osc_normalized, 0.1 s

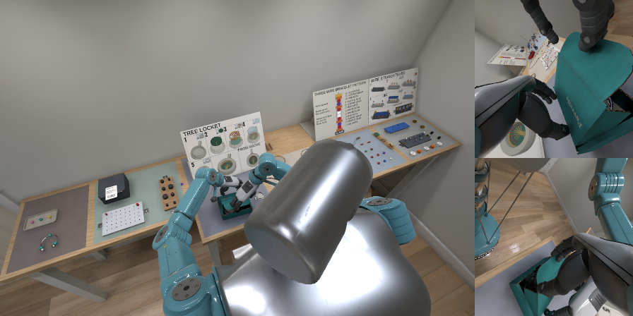R 406 -25 134, 19 -4 -98, -26 96 -9, 61, tips 15 9 125, 22 87 125, 4 84 125. L 519 -5 60, 14 -1 -99, -3 100 -1, 60, tips 13 -10 124, 21 -84 125, 4 -84 125. Base. Camera -36 188 966, 61 -25 -75, -38 -93 0

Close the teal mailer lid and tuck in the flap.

[0.006, 0.000, -0.006, 0.014, -0.030, 0.084, -0.26, 0.000, 0.000, 0.000, 0.000, 0.000, 0.000, 0.000, 0.000, 0.000, 0.000, 0.000, 0.000, 0.000, 0.000, 0.000, -0.25, 0.006, 0.000, 0.000, 0.000, 0.000, 0.000, 0.000, 0.000, 0.000, 0.000, 0.000, 0.000]
